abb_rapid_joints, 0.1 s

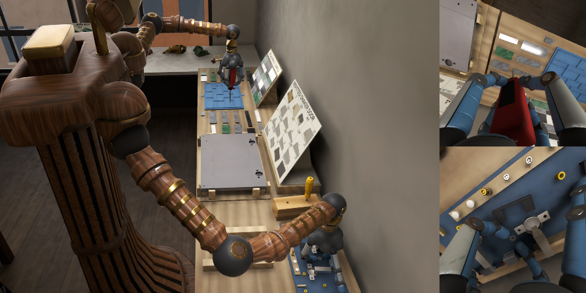R joints 58 62 -90 84 62 -87 23, 716 -398 9, 0 0 -100, 100 6 0, 24, tips 0 -22 163, 145 0 159, 0 21 163, -146 0 158. L joints 79 103 -100 89 103 -81 -26, 618 644 282, -1 0 -100, -83 56 1, 38, tips 0 30 178, 30 0 178, 0 -28 177, -28 0 177. Torso joints 401. Base. Camera 181 -1121 1097, 17 80 -57, 98 -21 -1
T_ROB_R: MoveAbsJ [57.5,62.3,-89.6,83.9,62.3,-87.3,23.5], vmax, fine, tool0;
T_ROB_R: g_MoveTo 23.8;
T_ROB_R: Set_thumb [0.0,-22.0,163.1];
T_ROB_R: Set_index [144.6,0.0,158.9];
T_ROB_R: Set_middle [0.1,21.3,163.0];
T_ROB_R: Set_ring [-145.9,-0.3,157.6];
T_ROB_L: MoveAbsJ [78.6,102.6,-100.2,89.2,103.0,-80.8,-26.0], vmax, fine, tool0;
T_ROB_L: g_MoveTo 38.5;
T_ROB_L: Set_thumb [0.0,30.3,177.6];
T_ROB_L: Set_index [29.9,0.0,177.8];
T_ROB_L: Set_middle [-0.4,-27.8,177.2];
T_ROB_L: Set_ring [-27.8,-0.1,177.3];
Set_torso [401.2];
Set_base [0.0,0.0,0.0];

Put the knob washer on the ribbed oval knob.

T_ROB_R: MoveAbsJ [57.7,62.2,-89.7,84.1,62.2,-87.2,23.5], vmax, fine, tool0;
T_ROB_R: g_MoveTo 15.6;
T_ROB_R: Set_thumb [0.0,-17.0,163.0];
T_ROB_R: Set_index [146.1,0.0,157.8];
T_ROB_R: Set_middle [0.1,16.3,163.0];
T_ROB_R: Set_ring [-146.1,-0.3,157.9];
T_ROB_L: MoveAbsJ [78.6,102.7,-100.2,89.3,103.1,-80.9,-26.0], vmax, fine, tool0;
T_ROB_L: g_MoveTo 23.7;
T_ROB_L: Set_thumb [-1.0,4.3,163.4];
T_ROB_L: Set_index [-9.1,3.0,151.8];
T_ROB_L: Set_middle [3.6,6.2,156.1];
T_ROB_L: Set_ring [8.4,-0.5,154.2];
Set_base [-0.1,0.1,0.0];
